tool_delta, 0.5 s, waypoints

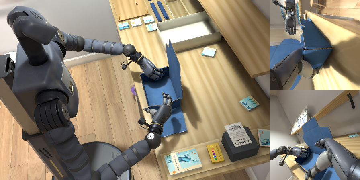R -45 1119 896, -30 30 91, 84 -37 39, 96, tips 15 -16 121, 21 98 125, 4 102 125, -12 101 121, -28 100 104. L -18 1215 1155, 73 67 15, -21 2 98, 9, tips 14 -32 124, 21 -58 124, 4 -55 125, -13 -55 122, -27 -56 109. Base. Camera 2030, -10 75 66, 99 13 0

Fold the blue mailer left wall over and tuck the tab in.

R497526493525480477470t500519503i500485500m500483500r500483500l500484505 L498499499500500500501t501500500i500498501m500501500r500502499l500501500
